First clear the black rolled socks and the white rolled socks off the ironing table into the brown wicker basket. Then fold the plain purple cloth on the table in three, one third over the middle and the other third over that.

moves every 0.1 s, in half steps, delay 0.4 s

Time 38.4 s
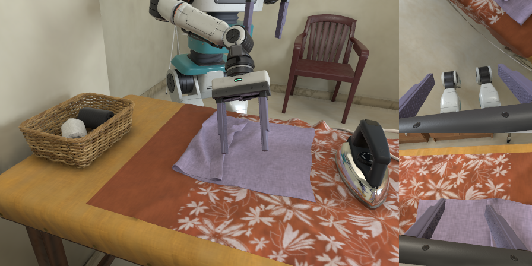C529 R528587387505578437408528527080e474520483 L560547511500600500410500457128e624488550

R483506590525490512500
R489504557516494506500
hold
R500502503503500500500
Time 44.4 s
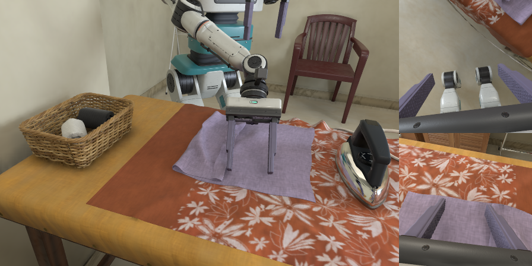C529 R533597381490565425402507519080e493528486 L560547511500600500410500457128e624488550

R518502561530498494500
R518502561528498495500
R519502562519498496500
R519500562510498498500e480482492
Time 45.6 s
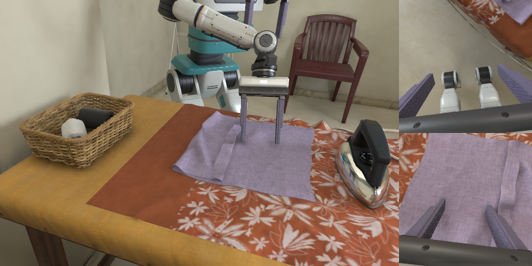C529 R546599419497587451402508519080e483520483 L560547511500600500410500457128e624488550

R527500559
R529500558504500499500
R529494555504500499500
R526482550504500499500
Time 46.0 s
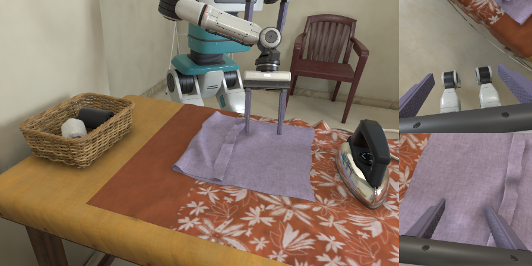C529 R552599432497589454402507519080e483519483 L560547511500600500410500457128e624488550

R524462537
R518450522
R509464509
hold
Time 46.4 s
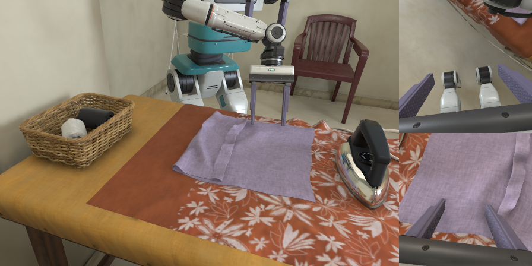C529 R558598445498590457402507519080e486519483 L560547511500600500410500457128e624488550

hold
hold
R467504484503500500500
R432508470504500502500e441492493
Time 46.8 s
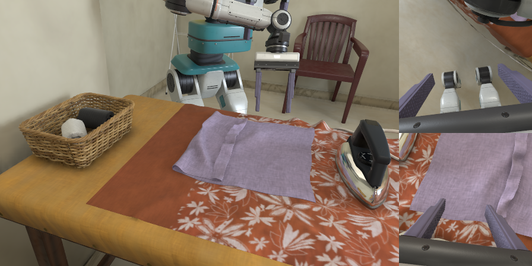C529 R561590449498591457402507519080e488516483 L560547511500600500410500457128e624488550

R419510464504500502500
R423510467504500502500
R423512467505500504500
R429518469505500504500
R459530480
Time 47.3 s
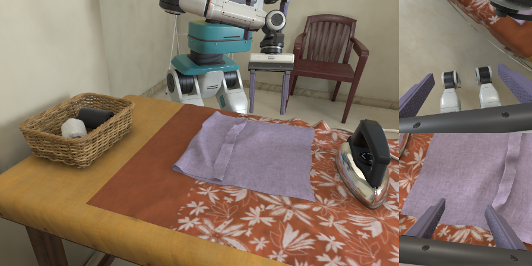C529 R554591445498591459402506519080e482515482 L560547511500600500410500457128e624489550

R487542492
R500536497
R503520498
R503510500
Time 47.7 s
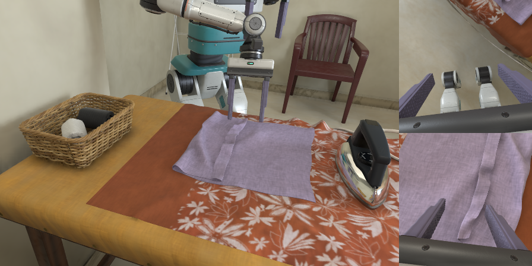C529 R537594438496592462402504519080e469515482 L560547511500600500410500457128e624489550

R503502500
R510500498
R518500495
R523500494
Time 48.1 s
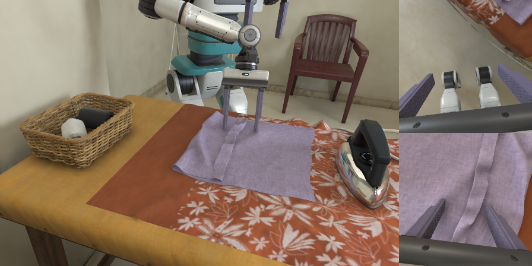C529 R535601437496593462402503520080e469519483 L560547511500600500410500457128e623489550

R521498492
R523500494
R520500493
R520500493
